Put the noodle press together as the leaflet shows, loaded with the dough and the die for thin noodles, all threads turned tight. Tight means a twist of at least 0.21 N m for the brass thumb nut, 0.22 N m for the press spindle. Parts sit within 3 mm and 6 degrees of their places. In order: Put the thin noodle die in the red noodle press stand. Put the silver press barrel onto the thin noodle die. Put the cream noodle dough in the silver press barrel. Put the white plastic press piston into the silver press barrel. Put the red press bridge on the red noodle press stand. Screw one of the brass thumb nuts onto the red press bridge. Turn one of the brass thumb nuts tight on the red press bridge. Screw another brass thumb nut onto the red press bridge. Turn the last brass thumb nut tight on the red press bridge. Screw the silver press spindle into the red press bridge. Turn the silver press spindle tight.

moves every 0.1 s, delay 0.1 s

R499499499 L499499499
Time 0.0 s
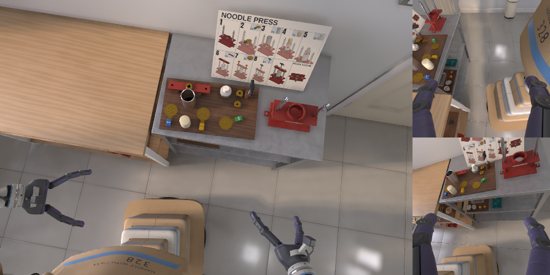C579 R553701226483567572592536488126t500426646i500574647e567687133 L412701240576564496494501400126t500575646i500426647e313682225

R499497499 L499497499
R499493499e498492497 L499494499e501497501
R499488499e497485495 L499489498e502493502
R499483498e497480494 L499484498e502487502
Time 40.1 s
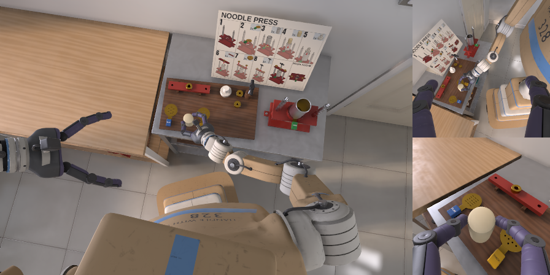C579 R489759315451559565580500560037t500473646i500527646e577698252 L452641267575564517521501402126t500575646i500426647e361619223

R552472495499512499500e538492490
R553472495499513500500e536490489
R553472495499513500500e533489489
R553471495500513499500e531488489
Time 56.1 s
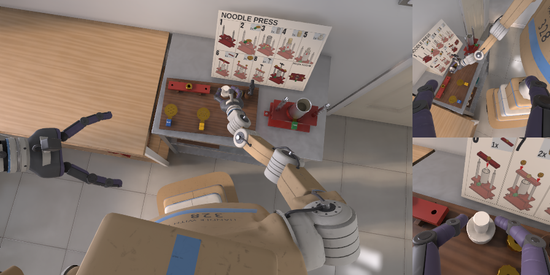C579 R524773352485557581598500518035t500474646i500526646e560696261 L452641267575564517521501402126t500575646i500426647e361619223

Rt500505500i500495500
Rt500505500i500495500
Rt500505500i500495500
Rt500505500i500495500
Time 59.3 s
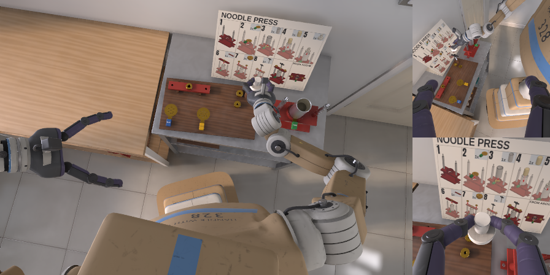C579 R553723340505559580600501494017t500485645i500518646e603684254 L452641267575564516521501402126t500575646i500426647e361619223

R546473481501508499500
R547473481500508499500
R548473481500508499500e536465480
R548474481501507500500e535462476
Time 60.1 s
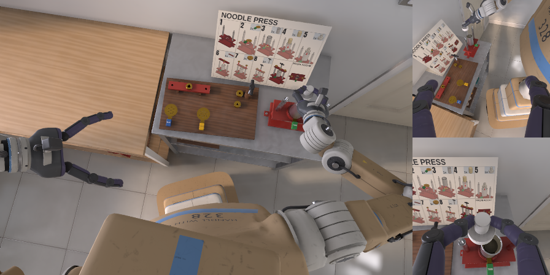C579 R590711325520559579597501475017t500485645i500518646e625665231 L453641267575564517521501402126t500575646i500426647e361619223

R515545494501506499500e475540482
R507543498e479529492
R502528499
hold
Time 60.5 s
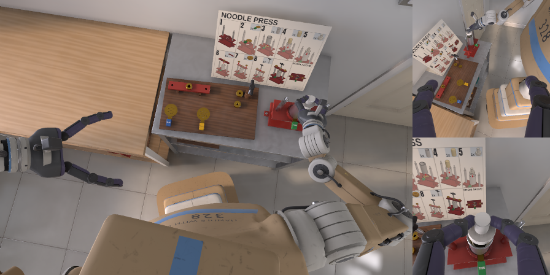C579 R594727324524558578595500470017t500485645i500518646e617678226 L452641267575564517521501402126t500575646i500426647e361619223

hold
hold
hold
hold
R499499499
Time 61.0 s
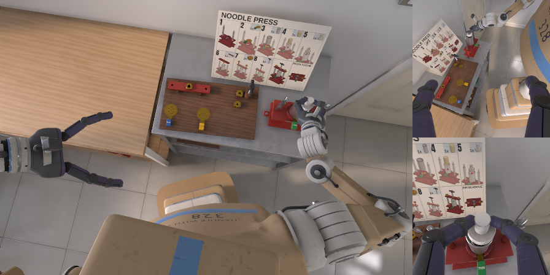C579 R594728324524558578595500470017t500485645i500518646e617678226 L452641267575564517521501402126t500575646i500426647e361619223

hold
R499499499
Rt500525488i500461477
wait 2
R499501499500500499500
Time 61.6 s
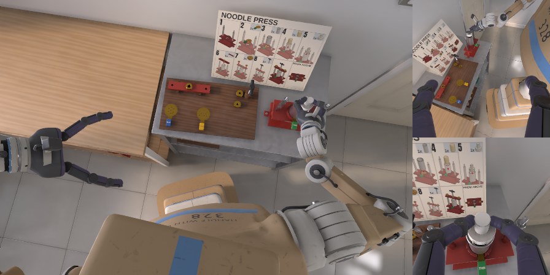C579 R594728324524558578595500470017t500484645i500518646e617678226 L452641267575564517521501402126t500575646i500426647e361619223

R498505499500500498500
R498508499
R498510498
R500513499
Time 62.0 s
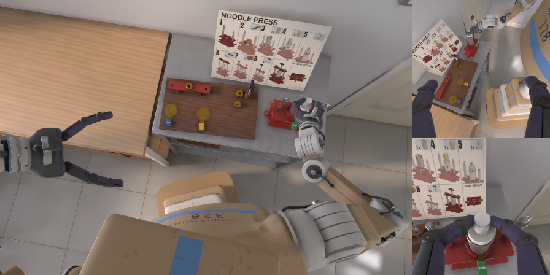C579 R593731324525557578595499470017t500484645i500518646e614681226 L452641267575564517521501402126t500575646i500426647e361619223

R500516498
R500515498
R499512498
R499506499
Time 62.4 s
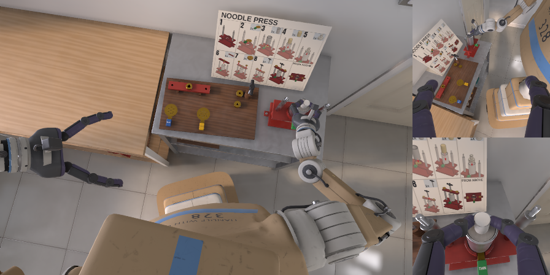C579 R593738324525557578595499470017t500484645i500518646e611684225 L452641267575564517521501402126t500575646i500426647e361619223

R499501499
hold
hold
hold
hold
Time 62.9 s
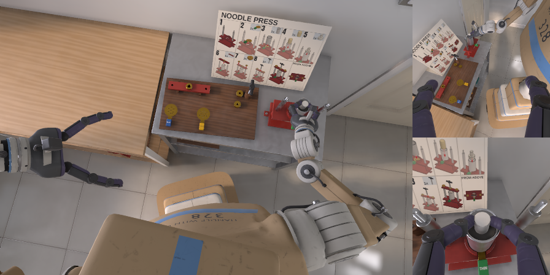C579 R593739324525557578595499470017t500484645i500518646e611684225 L452641267575564517521501402126t500575646i500426647e361619223

Rt500513495i500478491
Rt500501500i500499500
Rt500498500i500502500
Rt500496500i500504500
Rt500490500i500509500
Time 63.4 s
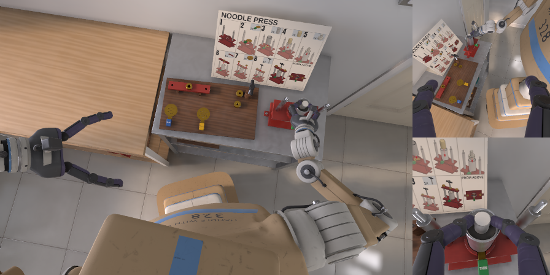C579 R593739324525557578595499470023t500481646i500521647e611684225 L452641267575564517521501402126t500575646i500426647e361619223

Rt500490500i500509500
Ri500505500
R500499499t500494500i500503500
hold
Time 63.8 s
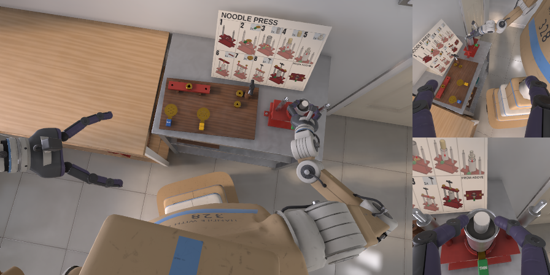C579 R593739324525557578595499470039t500472646i500528646e611684225 L452641267575564517521501402126t500575646i500426647e361619223

Rt500499500
Rt500501500
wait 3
R498494493
R496488486i500501501e504496495
